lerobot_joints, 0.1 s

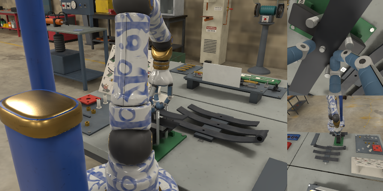R joints -36 10 -15 112 5 62 19, 402 149 1022, -7 0 -100, 100 0 -7, 20, tips 0 -43 144, 4 3 146, -5 3 145. Torso joints 528. Base. Camera -364 -373 1441, 73 57 -38, 61 -79 -2
{"j1.pos": -36.2, "j2.pos": 10.5, "j3.pos": -15.2, "j4.pos": 111.8, "j5.pos": 4.6, "j6.pos": 62.0, "j7.pos": 18.6, "grip.pos": 14, "thumb_x.pos": 0.0, "thumb_y.pos": -43.3, "thumb_z.pos": 144.5, "index_x.pos": 3.8, "index_y.pos": 2.6, "index_z.pos": 146.0, "middle_x.pos": -4.9, "middle_y.pos": 2.9, "middle_z.pos": 145.2, "t1.pos": 528.3, "forward.pos": 0.0, "left.pos": 0.0, "turn_left.pos": 0.0}

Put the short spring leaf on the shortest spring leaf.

{"j1.pos": -35.9, "j2.pos": 12.5, "j3.pos": -15.5, "j4.pos": 111.9, "j5.pos": 5.9, "j6.pos": 61.3, "j7.pos": 17.8, "grip.pos": 30, "thumb_x.pos": 0.0, "thumb_y.pos": -0.4, "thumb_z.pos": 126.2, "index_x.pos": -39.1, "index_y.pos": -22.3, "index_z.pos": 86.0, "middle_x.pos": 37.2, "middle_y.pos": -21.2, "middle_z.pos": 89.2, "t1.pos": 528.4, "forward.pos": 0.1, "left.pos": 0.1, "turn_left.pos": 0.0}
